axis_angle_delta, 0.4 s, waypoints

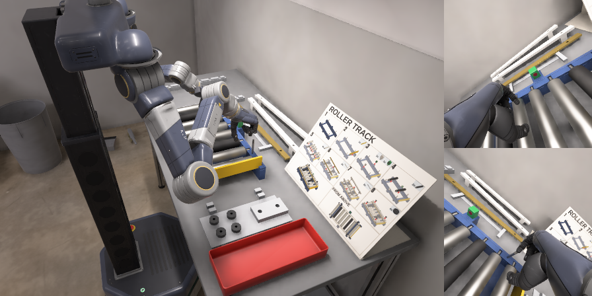R 412 -150 153, 1 1 -100, 99 13 1, 28, tips 15 17 125, 15 77 125, 6 43 74, -10 40 66, -22 39 59. L 375 106 109, 1 0 -100, -99 -13 -1, 28, tips 15 -17 124, 16 -77 125, 7 -44 74, -10 -40 66, -21 -39 60. Base. Camera 15 -963 794, 28 74 -61, 93 -37 -1

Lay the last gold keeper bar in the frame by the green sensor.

right position: 10.8 9.1 -2.4; rotation: -0.04 0.16 -0.99 4.1; gripper: 2.9; thumb: 0.0 -0.1 0.0; index: 0.0 0.1 0.0; middle: 0.0 0.0 0.0; ring: 0.0 0.0 0.0; little: 0.0 0.0 0.0
left position: 12.0 8.4 -0.7; rotation: -0.09 0.13 -0.99 3.7; gripper: 2.9; thumb: 0.0 0.1 0.0; index: 0.0 0.0 0.0; middle: 0.0 0.0 0.0; ring: 0.0 0.0 0.0; little: 0.0 0.0 0.0
base: 0.0 0.0 0.0
